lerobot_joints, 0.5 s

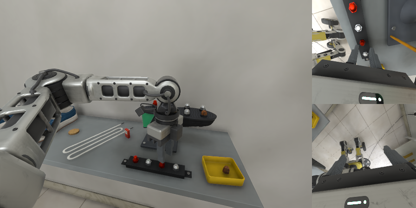R joints -1 142 37 91 -32 110 -149, 301 -268 343, 0 0 -100, 0 -100 0, 110. L joints 114 55 -104 114 -76 90 -37, 396 225 61, 0 0 -100, 100 -6 0, 30. Torso joints 241. Base. Head 36 21. Camera 115 55 354, 75 55 -36, 59 -81 0
{"right_j1.pos": -0.8, "right_j2.pos": 142.1, "right_j3.pos": 36.8, "right_j4.pos": 91.0, "right_j5.pos": -32.2, "right_j6.pos": 110.1, "right_j7.pos": -148.8, "right_grip.pos": 100, "left_j1.pos": 113.9, "left_j2.pos": 55.2, "left_j3.pos": -104.3, "left_j4.pos": 113.9, "left_j5.pos": -75.6, "left_j6.pos": 89.6, "left_j7.pos": -36.6, "left_grip.pos": 27, "t1.pos": 241.5, "forward.pos": 0.0, "left.pos": 0.0, "turn_left.pos": 0.0, "pan.pos": 36.2, "tilt.pos": 21.0}

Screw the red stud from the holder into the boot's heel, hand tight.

{"right_j1.pos": -0.8, "right_j2.pos": 142.1, "right_j3.pos": 36.8, "right_j4.pos": 91.1, "right_j5.pos": -32.2, "right_j6.pos": 110.1, "right_j7.pos": -148.8, "right_grip.pos": 100, "left_j1.pos": 113.6, "left_j2.pos": 57.7, "left_j3.pos": -104.2, "left_j4.pos": 115.5, "left_j5.pos": -76.4, "left_j6.pos": 89.9, "left_j7.pos": -40.4, "left_grip.pos": 27, "t1.pos": 241.4, "forward.pos": -0.1, "left.pos": 0.0, "turn_left.pos": 0.0, "pan.pos": 36.2, "tilt.pos": 21.0}
